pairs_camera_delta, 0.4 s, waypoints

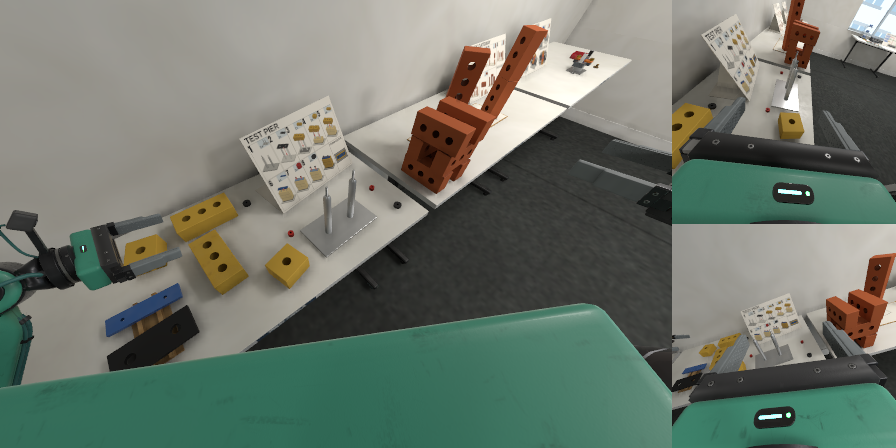R 386 -95 325, -53 -58 62, 85 -37 38, 110. L -348 24 453, 71 -34 62, 68 55 -48, 110. Base. Camera 684, 0 -60 -80

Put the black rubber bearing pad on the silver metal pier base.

R: position x=+0 y=+0 z=+0 rotation rx=+0.0 ry=+0.0 rz=+0.0 | L: position x=-73 y=+127 z=+36 rotation rx=-5.0 ry=-5.0 rz=+5.9 | base forward=+0 left=+0 turn_left=+0.0
